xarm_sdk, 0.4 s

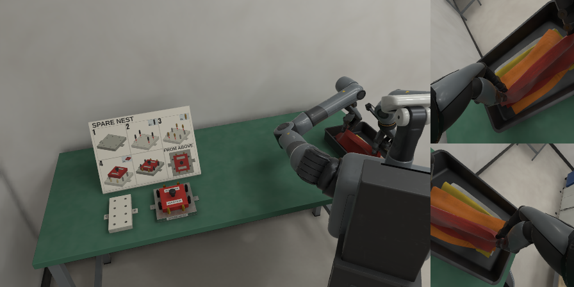R 480 22 911, -20 30 -93, 57 -74 -37, 0, tips 15 33 124, 23 46 123, 6 44 66, -13 42 59. L 617 161 899, -24 28 -93, -58 73 37, 0, tips 13 -41 124, 24 -52 125, 6 -45 63, -14 -43 56. Base. Camera -802 129 1778, 73 36 -58, 41 -91 -6
right.set_servo_cartesian([479.7, 21.9, 911.4, -158.5, -1.3, 37.1])
right.set_gripper_position(0)
right.move_thumb(14.6, 33.3, 124.4)
right.move_index(23.4, 45.9, 123.2)
right.move_middle(5.6, 44.1, 66.1)
right.move_ring(-13.4, 41.8, 59.1)
left.set_servo_cartesian([616.8, 161.3, 899.2, 158.0, -0.8, -141.3])
left.set_gripper_position(0)
left.move_thumb(13.0, -40.9, 123.7)
left.move_index(23.9, -52.1, 125.3)
left.move_middle(5.6, -45.3, 63.2)
left.move_ring(-13.5, -42.5, 56.1)
base.move(0.0, 0.0, 0.0)

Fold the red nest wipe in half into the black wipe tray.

right.set_servo_cartesian([480.9, 19.6, 910.6, -158.5, -1.3, 37.1])
right.move_thumb(17.2, 44.2, 121.4)
right.move_index(22.5, 41.3, 120.9)
right.move_middle(5.6, 44.1, 66.0)
right.move_ring(-13.4, 41.8, 59.2)
left.set_servo_cartesian([618.4, 159.9, 898.6, 158.1, -0.7, -141.3])
left.move_thumb(17.9, -55.3, 118.2)
left.move_index(22.5, -37.1, 119.0)
left.move_middle(5.6, -44.8, 63.5)
left.move_ring(-13.4, -42.4, 56.4)
